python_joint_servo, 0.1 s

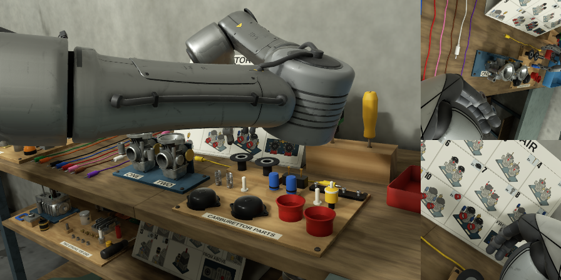R joints 68 45 -50 90 -131 81 -127, 708 -118 936, 0 0 -100, 100 0 0, 67, tips 12 9 134, 25 93 136, 6 93 135, -11 44 71. L joints 52 65 -42 52 -38 112 -129, 576 361 1089, -58 -80 18, -27 39 88, 22, tips 15 -31 134, 25 -69 136, 6 -70 135, -11 -70 131. Torso joints 661. Base. Camera -33 -636 1204, 74 60 -30, 61 -79 -8
right.servo_j([1.181, 0.780, -0.868, 1.575, -2.280, 1.421, -2.223])
right.gripper.move(0.067)
right.move_thumb(0.012, 0.009, 0.134)
right.move_index(0.025, 0.093, 0.136)
right.move_middle(0.006, 0.093, 0.135)
right.move_ring(-0.011, 0.044, 0.071)
left.servo_j([0.909, 1.127, -0.732, 0.911, -0.664, 1.962, -2.247])
left.gripper.move(0.022)
left.move_thumb(0.015, -0.031, 0.134)
left.move_index(0.025, -0.069, 0.136)
left.move_middle(0.006, -0.070, 0.135)
left.move_ring(-0.011, -0.070, 0.131)
torso.move(0.661)
base.move(0.000, 0.000, 0.000)

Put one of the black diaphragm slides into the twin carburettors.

right.servo_j([1.143, 0.770, -0.892, 1.569, -2.314, 1.377, -2.211])
right.move_ring(-0.011, 0.044, 0.072)
left.move_thumb(0.015, -0.032, 0.135)
